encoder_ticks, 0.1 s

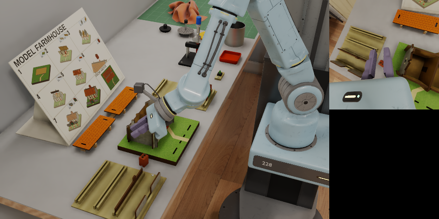R joints 68 24 29 130 -147 39 -46, 403 -398 114, 39 -71 -59, -87 -49 1, 17. Torso joints 416. Base. Camera 1222 25 838, -75 -31 -58, -38 93 0
2822,2318,2373,3523,372,2495,1523,17,416,0,0,2048

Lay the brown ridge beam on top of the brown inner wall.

2878,2345,2430,3515,259,2458,1545,17,416,0,0,2048
